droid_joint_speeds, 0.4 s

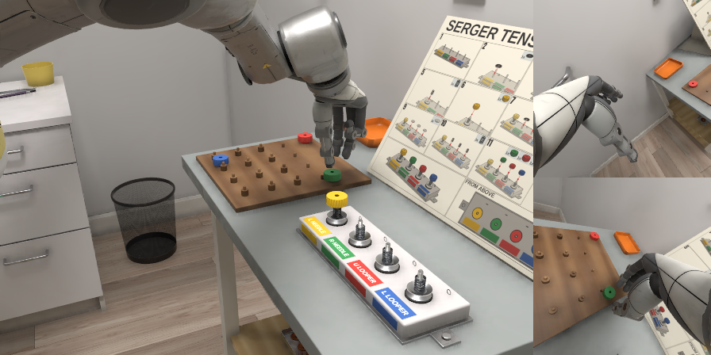R joints 105 60 -109 111 82 -29 35, 675 -120 887, 0 -1 -100, 71 71 -1, 31, tips 15 28 134, 25 75 135, 6 74 135, -11 44 71. L joints 62 77 -23 123 79 -98 55, 584 339 1086, 0 0 -100, -100 0 0, 104, tips 9 10 133, 25 -112 135, 6 -113 135, -11 -113 131. Torso joints 571. Base. Camera 381 -900 1222, 20 89 -41, 97 -24 -4

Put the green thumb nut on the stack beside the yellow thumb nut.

[-0.08, -0.10, 0.02, -0.04, -0.16, 0.02, 0.12, 0.66, 0.000, 0.000, 0.000, 0.000, 0.000, 0.000, 0.000, 0.000, 0.000, 0.000, 0.000, 0.000, 0.00, 0.00, 0.00, 0.00, 0.00, 0.00, 0.00, 0.00, 0.000, 0.000, 0.000, 0.000, 0.000, 0.000, 0.000, 0.000, 0.000, 0.000, 0.000, 0.000, 0.000, 0.000, 0.000, 0.000]
